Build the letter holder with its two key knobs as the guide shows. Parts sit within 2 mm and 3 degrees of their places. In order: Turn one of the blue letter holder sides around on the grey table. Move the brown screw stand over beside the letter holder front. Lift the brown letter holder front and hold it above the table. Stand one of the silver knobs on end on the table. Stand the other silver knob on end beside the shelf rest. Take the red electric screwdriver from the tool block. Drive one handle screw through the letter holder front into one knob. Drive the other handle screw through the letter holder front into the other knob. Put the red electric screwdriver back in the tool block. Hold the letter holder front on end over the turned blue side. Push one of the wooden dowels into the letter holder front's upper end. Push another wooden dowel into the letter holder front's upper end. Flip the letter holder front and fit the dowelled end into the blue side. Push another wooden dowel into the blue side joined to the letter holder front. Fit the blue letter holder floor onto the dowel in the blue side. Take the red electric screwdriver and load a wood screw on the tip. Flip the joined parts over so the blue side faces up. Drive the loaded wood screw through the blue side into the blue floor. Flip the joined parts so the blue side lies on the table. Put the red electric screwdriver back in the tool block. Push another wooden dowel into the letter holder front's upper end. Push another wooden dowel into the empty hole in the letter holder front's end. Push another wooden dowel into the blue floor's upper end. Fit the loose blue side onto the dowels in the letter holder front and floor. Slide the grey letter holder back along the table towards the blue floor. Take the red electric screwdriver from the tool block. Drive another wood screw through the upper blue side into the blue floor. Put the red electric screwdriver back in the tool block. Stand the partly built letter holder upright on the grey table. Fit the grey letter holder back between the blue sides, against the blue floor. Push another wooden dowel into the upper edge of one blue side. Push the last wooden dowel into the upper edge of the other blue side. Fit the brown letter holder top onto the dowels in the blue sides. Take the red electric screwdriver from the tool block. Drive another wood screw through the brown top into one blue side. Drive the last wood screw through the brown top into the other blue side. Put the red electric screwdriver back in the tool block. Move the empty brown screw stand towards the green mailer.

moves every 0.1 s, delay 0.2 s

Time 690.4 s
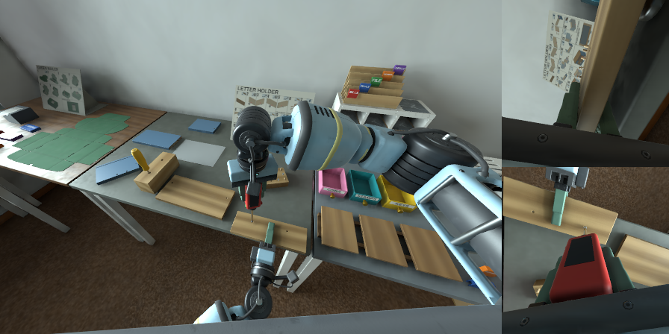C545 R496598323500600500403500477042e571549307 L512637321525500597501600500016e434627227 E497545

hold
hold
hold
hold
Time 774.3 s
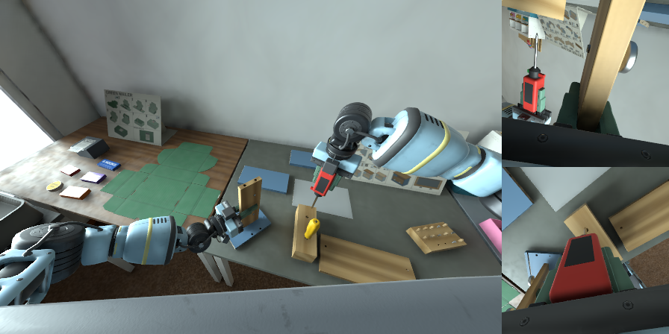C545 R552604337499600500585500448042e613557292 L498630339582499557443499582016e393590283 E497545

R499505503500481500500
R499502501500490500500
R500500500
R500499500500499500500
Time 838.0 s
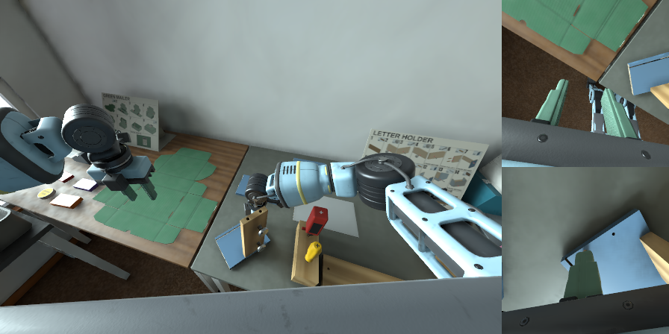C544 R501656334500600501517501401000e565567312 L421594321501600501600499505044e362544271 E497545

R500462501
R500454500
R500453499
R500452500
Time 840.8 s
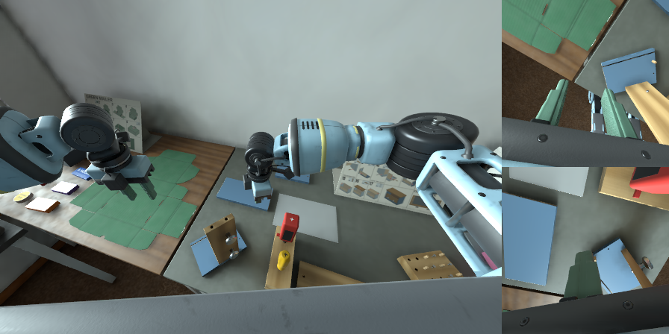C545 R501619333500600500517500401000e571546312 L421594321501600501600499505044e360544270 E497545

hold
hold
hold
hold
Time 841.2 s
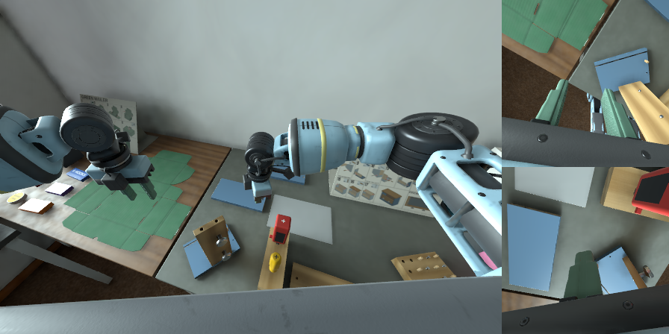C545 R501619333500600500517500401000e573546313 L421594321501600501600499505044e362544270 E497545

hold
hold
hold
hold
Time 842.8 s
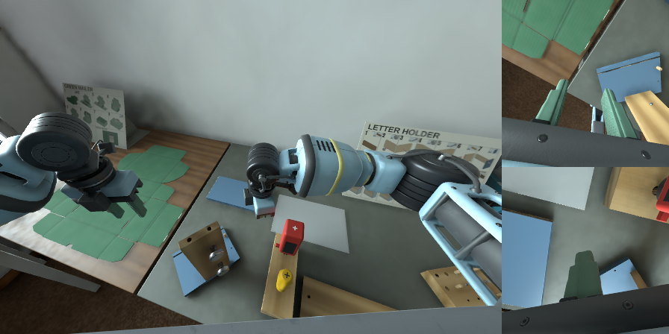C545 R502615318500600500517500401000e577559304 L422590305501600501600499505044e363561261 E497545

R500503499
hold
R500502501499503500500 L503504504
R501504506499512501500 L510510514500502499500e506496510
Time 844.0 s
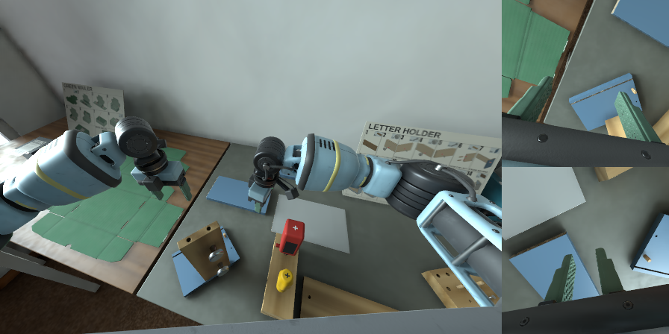C545 R503621330492600497443493418042e579565302 L440608332508600498599491489095e381566280 E497545

R502509518497532503540 L527526539500507496500
R502509518497533503529 L526526539500507496500
R502508519498532502500 L526525538500506497500
R502508518498530502500 L525523536500506497500
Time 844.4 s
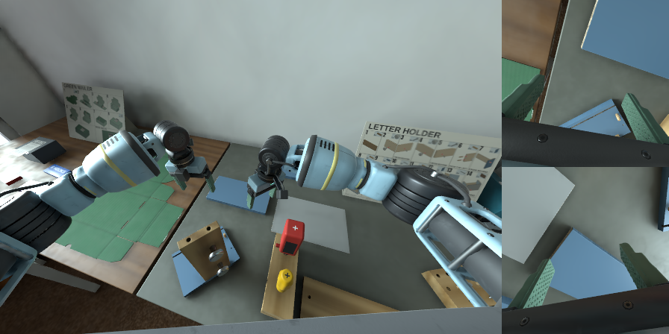C545 R505625339487599498411487456100e578568301 L452619348513599496597486480100e398570289 E497545

R502508516498529502500 L523521533500506497500
R502508517498530503500 L520518529500505497500
R502508518499531503500 L516515523501504498500
R502507516499527502500 L509509513501502499500
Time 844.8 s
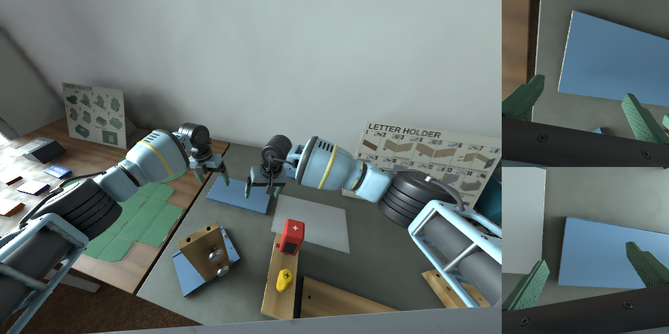C545 R505628346483599502401483500100e577571301 L461628362517598493594482472100e420569296 E497545

R501505512499520501500
R500503506499511501500 L500500501
hold
hold
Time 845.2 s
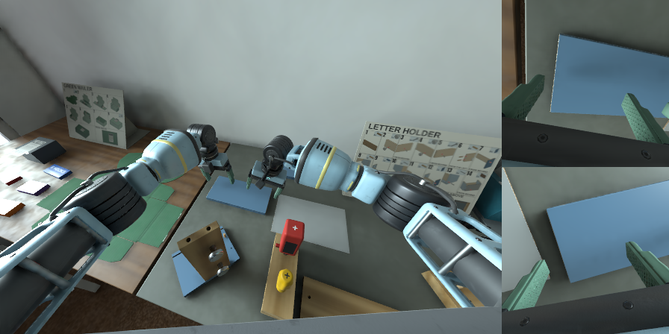C545 R506631351482598505406482529100e575573300 L464630366518598494593481470100e427568297 E497545

hold
R497510499 L500510497
R493519499501499500500 L500520494
R494521500 L501522495500499500500
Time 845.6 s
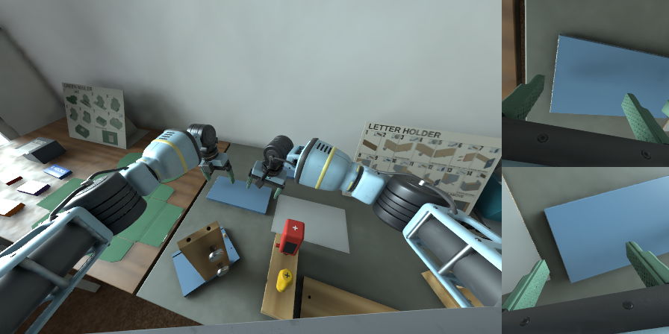C545 R506632352482598506407481531100e575574300 L464631366518598494594481470100e427569297 E497545

R496516501500499500500 L502517498
R496512501 L504512498
R494508501 L506507498
R493503502 L507503498
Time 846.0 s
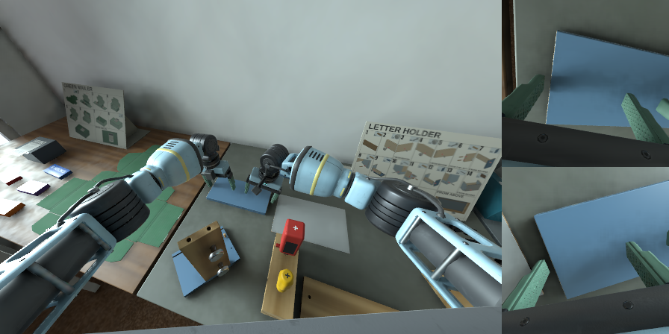C545 R504639351482598505406481529100e572576300 L464639364518598494594481471100e427572296 E497545

R492501502 L507501497
R492500503 L508501497
R490499503 L511500497
L511500497
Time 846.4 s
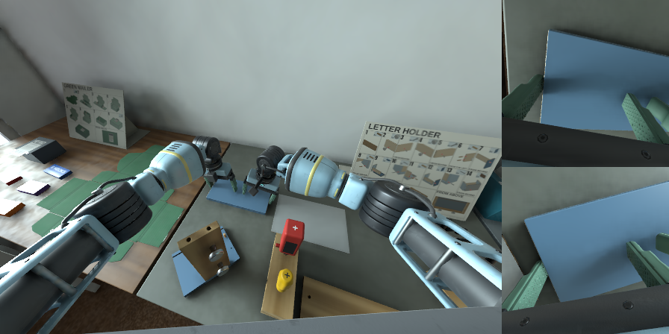C545 R502641352484599505406483530102e568577300 L466640364516599495594483471102e428573296 E497545

L511500497
hold
hold
R492484500 L512485495e492495501
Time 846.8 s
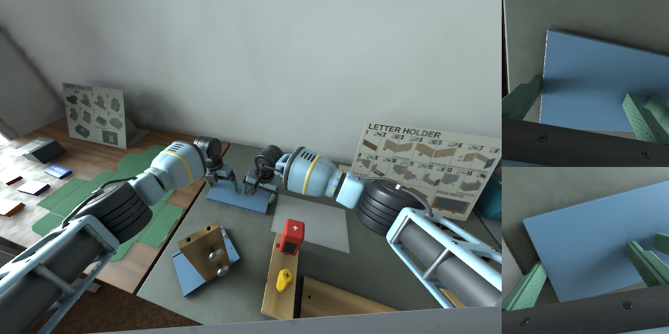C545 R502641353485599504406485530102e567576300 L466640363515599495595485471103e429573296 E497545

R494469499502498503500 L514470493499500496500e484491502
R498457496502496504500 L517459488499498496500e480490501
R502454491501495504500 L520456483499496496500e480491500
R504452489501494504500 L523454480499496496500
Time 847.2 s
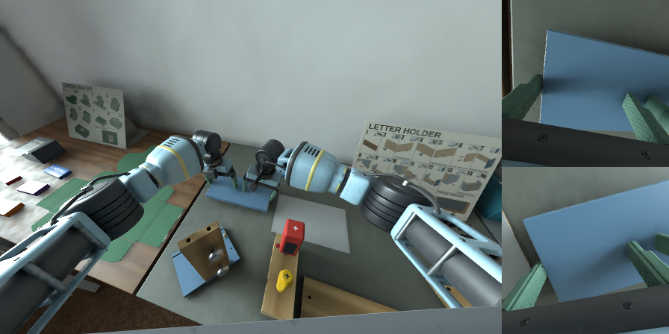C545 R503634352486599505405485528102e569574301 L467632362515599496595484473103e425571296 E497545

R505452489501494504500 L523453479499496496500
R505452489501494504500 L523454479499495496500
R505452488501493503500 L524454479499495496500
R505452488500493503500 L524453479500496497500
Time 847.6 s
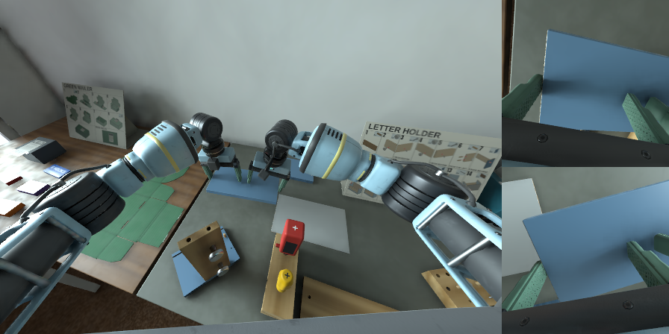C545 R508615347485599504404484521103e578567302 L472614355515599497597484480103e416567296 E497545

R505454488500493504500 L523454479500496497500e499484504
R503459489500494504500 L522459482499496496500e501484504
R501467491500495504500 L519468485499497496500
R496480495 L515481490
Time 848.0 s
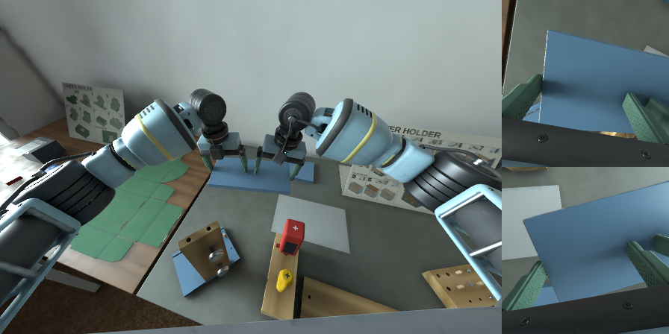C545 R515594342485599502402485512103e586556302 L478593347515599498598485490103e414559298 E497545

R493492498 L512492495
hold
R491498499501499504500
hold
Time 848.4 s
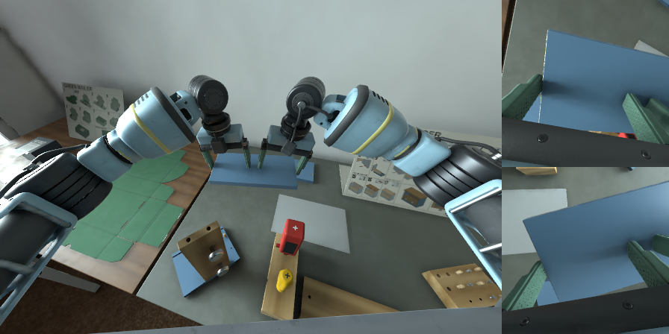C545 R516589341485599501402485510103e587554301 L479589345515599498598485491103e414557298 E497545

hold
R491497499 L510497497
R491490500e499493499 L510490498500501496500e506502498
R491480500502499504500e497484496 L510479498501501496500e511498495
R491471499e496477494 L510471498502501496500e513490492
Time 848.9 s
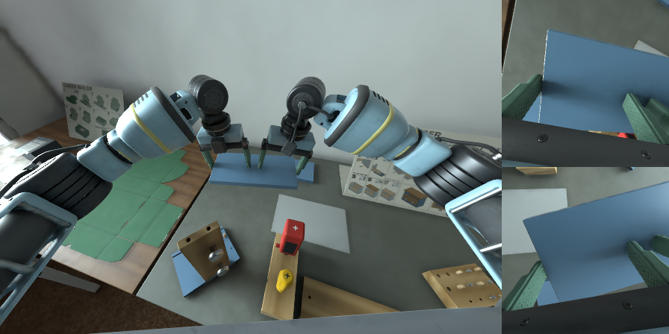C545 R516589341485599501402485510103e588554301 L479589345515599498598485491103e414557298 E497545

R491468498502499504500e495475493 L510468497e515485491
R491469499e494474492 L510470497e516484491
R491475499e494476491 L510476498e516484490
R490483499e493479490 L510484498e516487488
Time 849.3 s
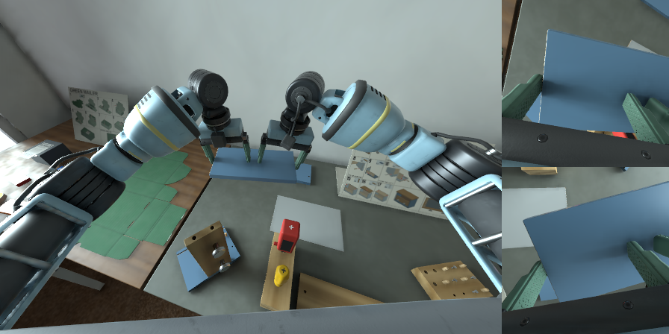C545 R516587346485599503402484509103e586554304 L479586350515599500598485491103e418561301 E497545

R490492499499499504500e492483489 L510493498499501496500e517490485
R491502499e494494492 L510502498498501496500e515500489
R491506499499499504500 L511506497e510506496
L510507497e505509500
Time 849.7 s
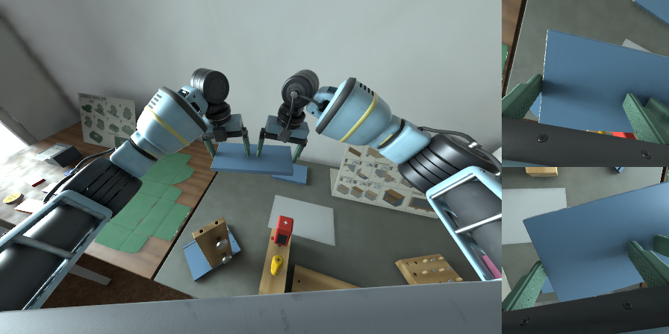C545 R515590355485599503402484510103e583554309 L478590359516599500598484491103e424565304 E497545

R490496500
hold
hold
hold
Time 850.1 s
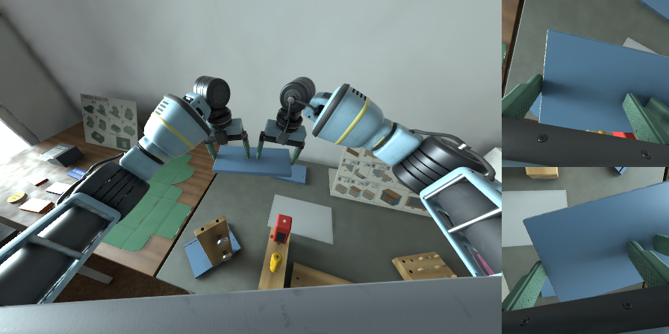C545 R515594356484599501402484510103e583556309 L478593360516599498598484491103e425567304 E497545

hold
B498498501
B494494501
B490490502
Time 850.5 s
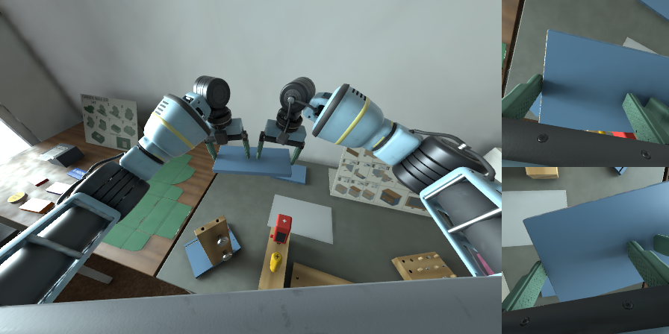C545 R515594356484599501402484510103e583556309 L478593360516599498598484491103e426568304 E497545

B487487503
B484483504
B481480504
B478477505
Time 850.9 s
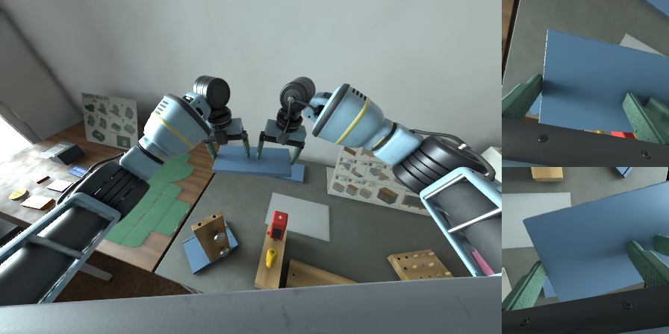C545 R515594356484599501402484510103e583556309 L478593360516599498598484491103e426568304 E497545

B476475506
B473472506
B471470506
B469467507
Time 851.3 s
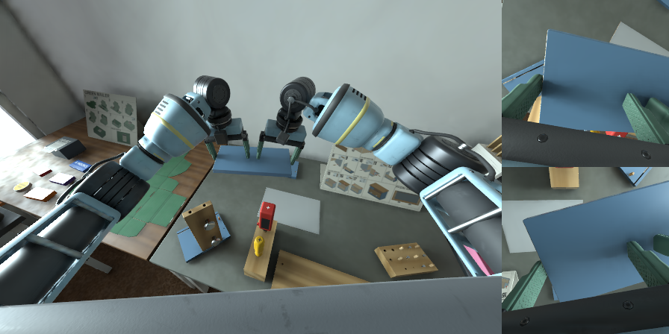C545 R515594356484599501402484510103e585556308 L479593360516599498598484491103e427568303 E497545

B467465508
B466464508
B465463508
B464462509
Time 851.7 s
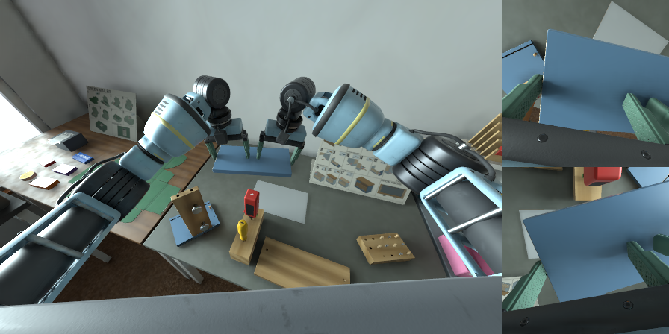C545 R516594356484599501402484510103e583556309 L479593360516599498598484491103e426568304 E497545

B463461509
B462461509
B462461509
B463461509
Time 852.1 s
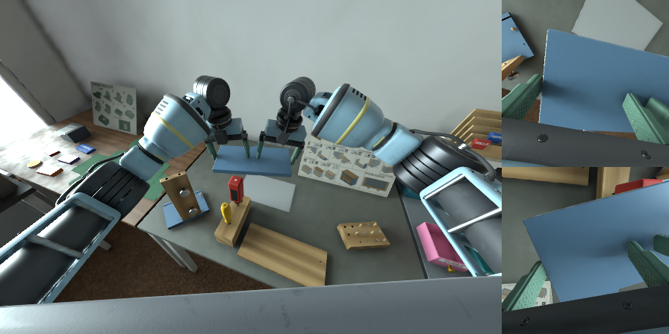C545 R516594356484599501402484510103e583556309 L479593360516599498598484491103e426568304 E497545

B464461508
B465463508
B466464508
B468466507
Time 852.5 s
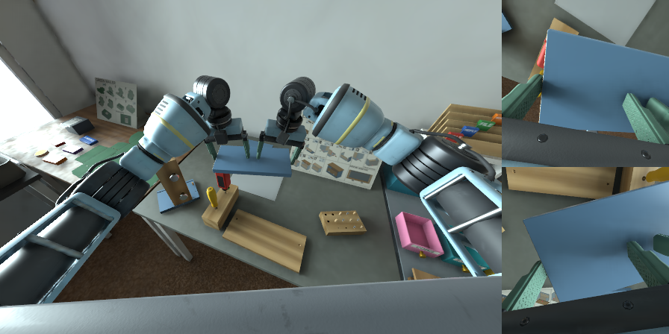C545 R516594356484599501402484510103e583556309 L479593360516599499598484491103e426568305 E497545

B469468507
B471470507
B474472506
B477475505
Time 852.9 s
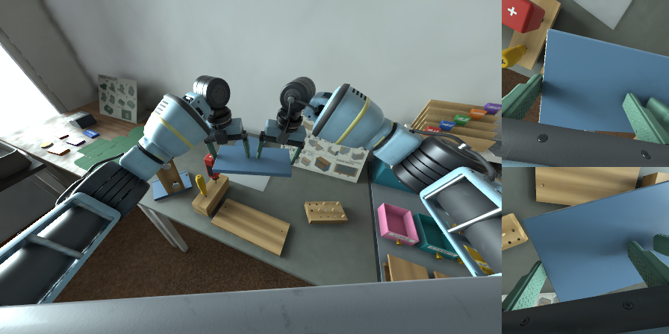C545 R515594356484599501402484510103e583556310 L478593360516599499598484491103e425568305 E497545

B479478505
B482482505
B485485504
B488488502
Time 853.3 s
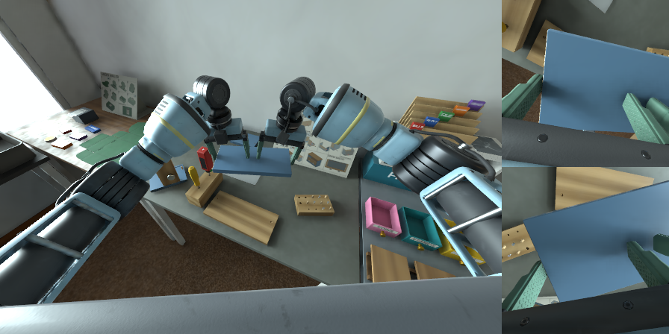C545 R515594356484599501402484510103e583556309 L478593360516599499598484491103e425568305 E497545

B491491502
B495494501
hold
hold
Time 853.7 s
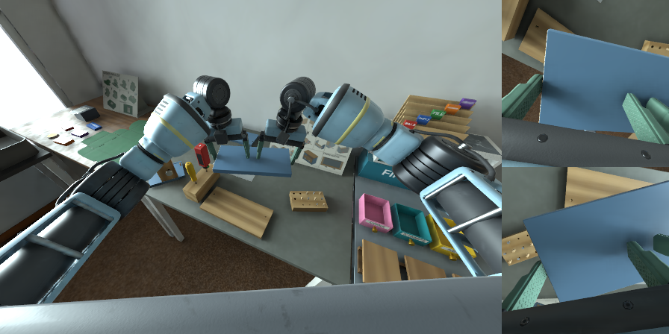C545 R515594356484599501402484510103e583556310 L478593360516599499598484491103e425568305 E497545

hold
hold
R491497498
hold
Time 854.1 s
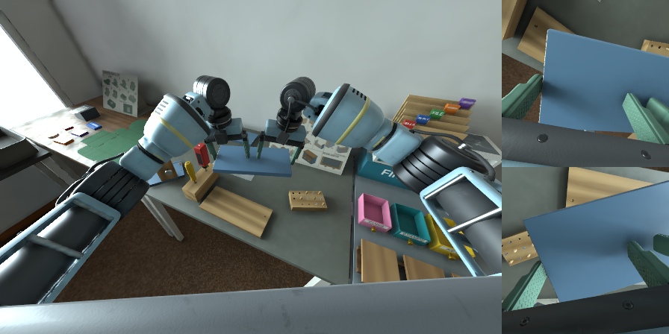C545 R516594356484599501402484510103e583556309 L479593360516599499598484491103e426568304 E497545

hold
hold
R497508493501495503500 L517507488500497496500e496507498
R505518486501491503500 L524518476500493496500e489513495
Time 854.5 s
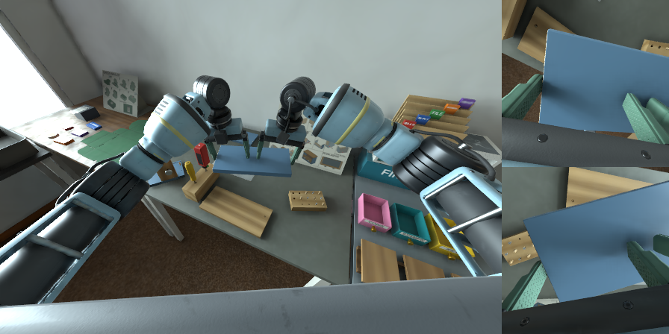C545 R515594356484599501402484510103e583556309 L478593360516599499598484491103e426568304 E497545

R510526481500488504500 L529526468500490496500e486515494
R511527479500487505500 L531528464500489496500e489516493
R511530478500486504500 L531530463500488496500e496523491
R511531478500486504500 L532531463500488496500e502528489
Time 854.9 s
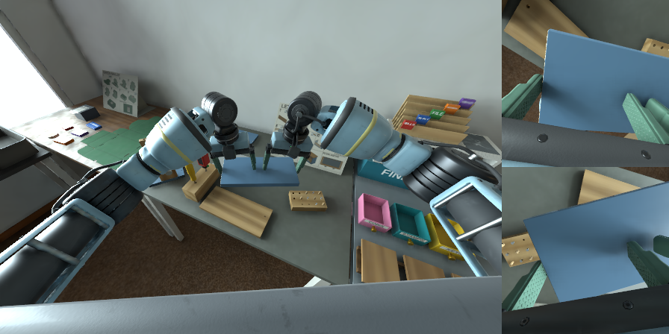C545 R522602351485599500401485497103e589560306 L485602350516599501599484504103e421571303 E497545

R511531477499486504500 L532530463501488496500
R511531477499486504500 L533529464501488496500
R511531476499486504500 L533530464501488496500
R510531476499486504500 L533530465501487496500
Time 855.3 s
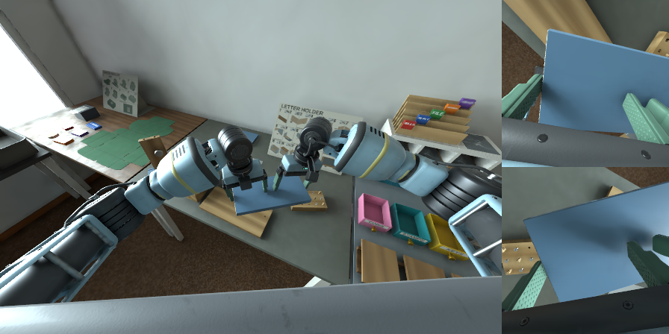C545 R532618341485599496404484476103e601568298 L495618333515599504596485525103e421584297 E497545

R510531475499486503500 L533529465501487496500
R510531475499486503500 L533529466502488496500
R509532474499486504500 L533530467502488496500
R509532474498486504500 L533529468502487496500
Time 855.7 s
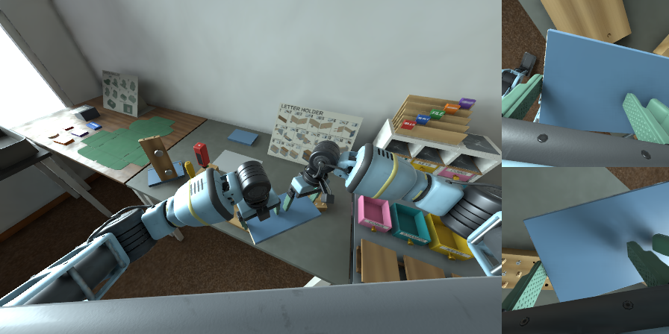C545 R539630333486599494409485461103e607571292 L505630320513599507590485541103e426593293 E497545

R509532473498486503500 L533528468502487496500e521520481
R509533473498486503500 L533529469502487496500e522518481
R508533474498487503500 L531530472502488496500
R506533475497488503500 L527530477502490497500
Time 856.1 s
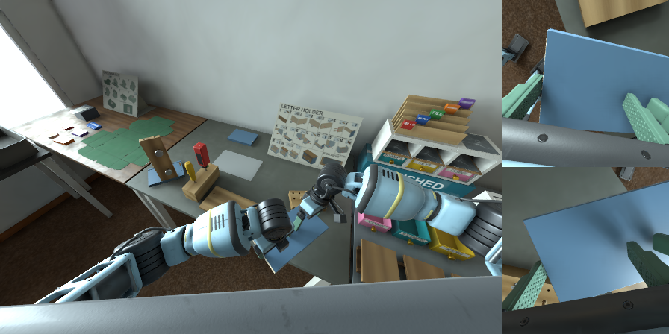C545 R546644325488599491419485444103e613576285 L516644305512599510581485557103e434603285 E497545

R501530482 L519526488502494497500
R496527489498497503500 L511523498
R493521493 L506517504e501508490
R492514493 L505511505e501506493
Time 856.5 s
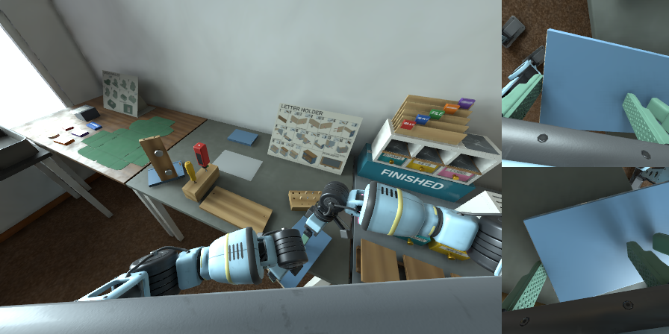C545 R551657319488599489427484434102e615579281 L523658295511599511573485566103e441610277 E497545

R492507493
L506499505
hold
hold
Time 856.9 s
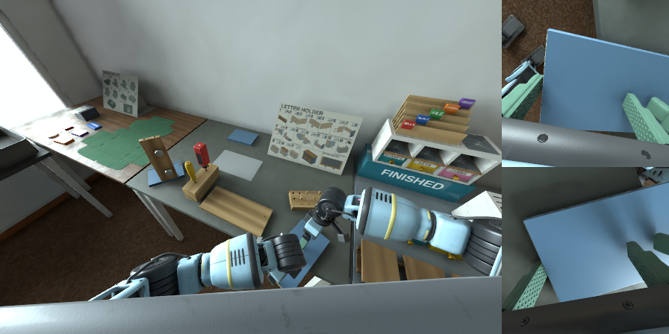C545 R551662319489599490427485434102e614582280 L523662295511599511573485566103e442612273 E497545

R496501496498500501500 L503500503501500499500
R499501499500500500500 L500501501500500500500
R502501501 L497501499
R505500503499500501500 L494501497501500499500
R504499504 L495501497
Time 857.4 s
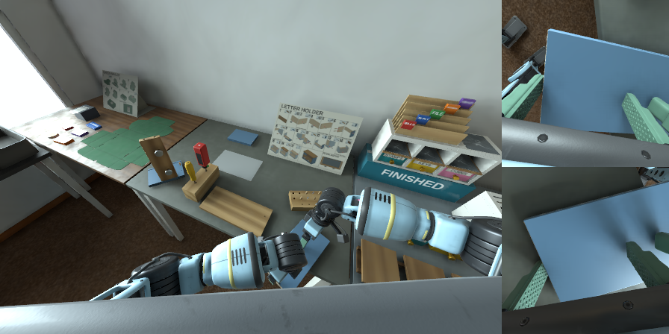C545 R551662319490599490427486434100e614582280 L523662295509599509573487567101e443612273 E497545

hold
hold
R501500500
R501499500 L500498500
